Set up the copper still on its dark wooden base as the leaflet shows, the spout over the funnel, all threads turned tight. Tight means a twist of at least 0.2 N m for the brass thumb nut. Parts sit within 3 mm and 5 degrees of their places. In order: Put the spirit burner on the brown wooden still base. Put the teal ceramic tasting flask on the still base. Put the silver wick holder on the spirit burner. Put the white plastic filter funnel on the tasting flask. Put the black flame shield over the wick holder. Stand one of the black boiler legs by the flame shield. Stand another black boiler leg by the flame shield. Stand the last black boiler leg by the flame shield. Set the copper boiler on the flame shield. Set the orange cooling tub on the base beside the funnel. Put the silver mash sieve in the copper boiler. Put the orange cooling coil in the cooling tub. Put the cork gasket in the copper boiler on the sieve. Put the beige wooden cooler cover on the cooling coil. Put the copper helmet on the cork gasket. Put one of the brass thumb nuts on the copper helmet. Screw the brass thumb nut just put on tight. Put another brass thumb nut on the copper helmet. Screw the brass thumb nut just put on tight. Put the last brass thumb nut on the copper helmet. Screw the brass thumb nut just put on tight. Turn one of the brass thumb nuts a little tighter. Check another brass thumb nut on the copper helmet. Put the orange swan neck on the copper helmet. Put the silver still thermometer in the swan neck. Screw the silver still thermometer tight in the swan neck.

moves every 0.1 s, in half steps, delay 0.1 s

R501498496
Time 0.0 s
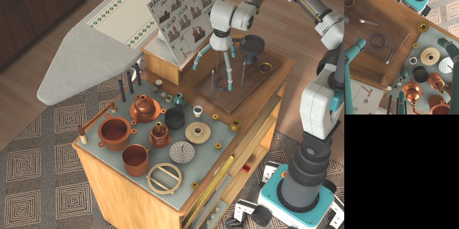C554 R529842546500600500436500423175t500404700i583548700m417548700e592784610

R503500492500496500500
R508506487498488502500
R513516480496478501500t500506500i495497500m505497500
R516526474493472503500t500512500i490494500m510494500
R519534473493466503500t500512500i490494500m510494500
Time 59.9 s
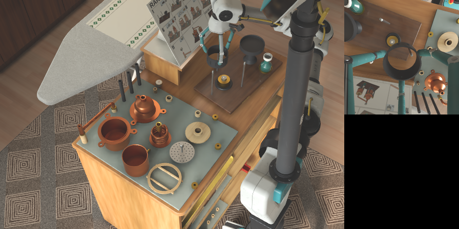C554 R532842569500600500418500443079t500455699i540523699m460523699e616800546

R545622534
R522638516
R510646504
R502638498
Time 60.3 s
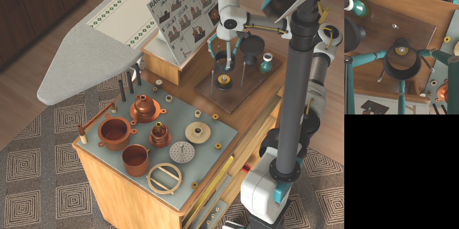C554 R537863574501600500417501444079t500455699i540523699m460523699e623806544

R503624496
R501596496
R501570496
R501540496
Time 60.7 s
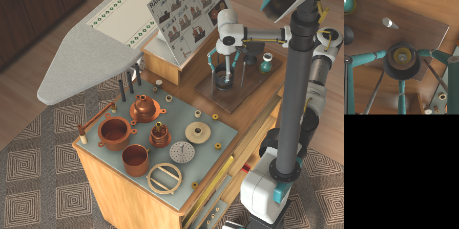C554 R538880574501600501417501444079t500455699i540523699m460523699e624809543

hold
hold
hold
hold
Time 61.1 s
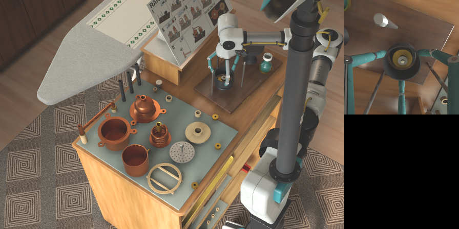C554 R538883574500600501417501444079t500455699i540523699m460523699e625810543

hold
R501500496500500502500
R501506496
R501510496498500502500
R501512496
R501512496
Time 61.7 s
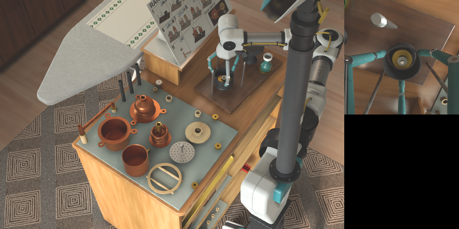C554 R538885574500600500417500444079t500455699i540523699m460523699e625810543

R501512496
R501512496
hold
R500504498
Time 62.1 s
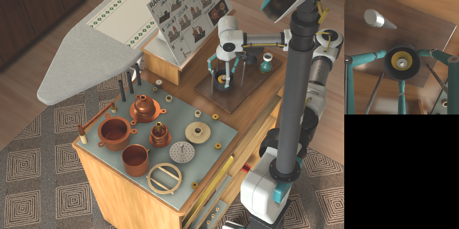C554 R538887574500600500417500444079t500455699i540523699m460523699e625811543

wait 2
Rt500511499i483490498m516491498
Rt500503500i496498500m504498500
Rt500499500i501500500m499500500
Rt500499500i501501500m499501500
Rt500498500i501501500m498501500
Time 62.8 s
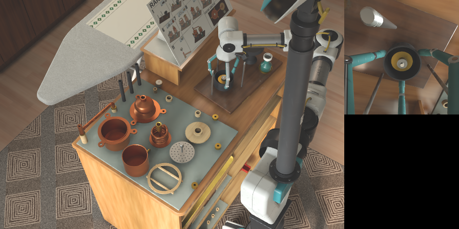C554 R538887574500600500417500444083t500454699i542525699m458525699e625811543

Rt500498500i502501500m498501500
Rt500492500i505503500m494503500
Rm496502500
Ri503501500
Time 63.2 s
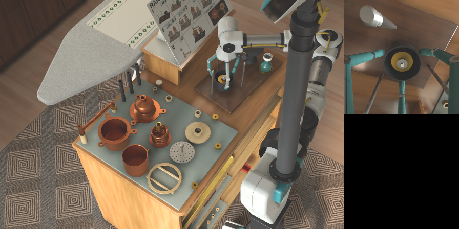C554 R538888574500600500417500444095t500447699i547527700m454527700e625811543

Rm499500500
R501492496t500500501
R501476496
R501452496
R498420498
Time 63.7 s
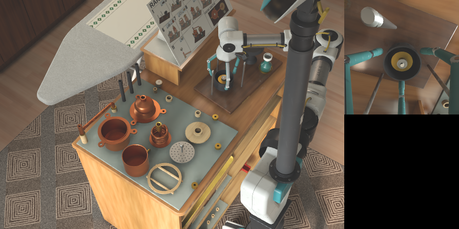C554 R538886574500600500417500444096t500446700i547527700m453527700e625810543

R498394498t500504500i496498500m503498500
R499372496t500509500i492496500m508495500e493476505
R493362493500502500500t500512500i489494500m510494500e485472508
R478360486500504500500t500512500i489494500m511494500e467468513
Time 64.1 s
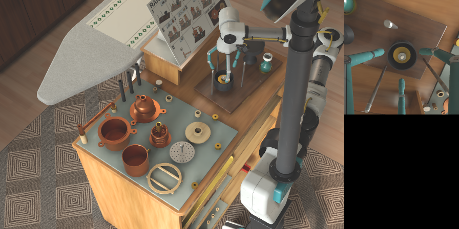C554 R538870574499600500417499444084t500452700i542524700m458524700e624807543

R453372476500508500500t500512500i490494500m511494500e448466522
R421400462500512500500t500512500i489494500m511494500
R396430452500518500500t500513500i489494500m511494500
R378460443502520500500t500512500i489494500m511494500
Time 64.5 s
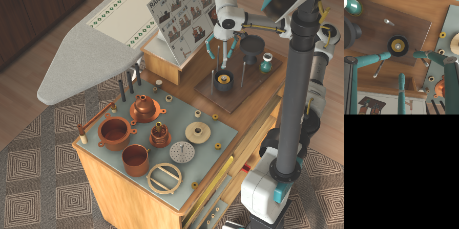C554 R530852571499600500415499448052t500468700i529516700m472516700e614802547

R370482440502522500500t500503499i496498499m504498499
R366492441502522502500t500502500i499500500m501500500e393478521
R364498443500522502500t500501500i500499500m501500500e386478515
R361498448500522502500t500507499i493496499m507496499
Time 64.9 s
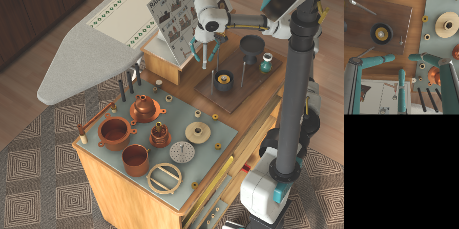C554 R510849562499600501409499458038t500476700i522513699m478513699e597798550

R360498454501524504500t500501500i500499500m500499500
R356498462501524504500t500501500i499500500m500499500
R357500470501524504500i500500501m499500501
R355500480502522502500e365490483
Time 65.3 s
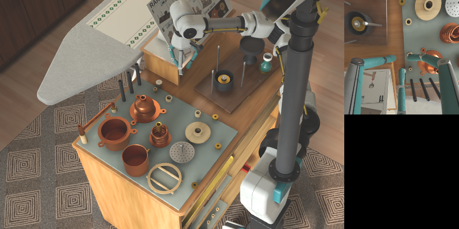C554 R488849555498600501405499470032t500479699i520511699m480511699e576795550

R354500486502522502500e362490475
R355498494502522502500e362490467
R354498502501524504500e363490457
R355498508503524505500
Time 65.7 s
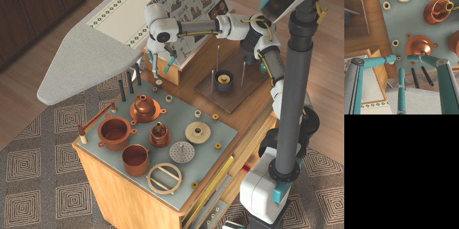C554 R465849554498600501402498481030t500479699i518510700m481510700e554793546

R354498512503522505500
R356498512503522505500
R362506513503520505500
R385528509502518502500
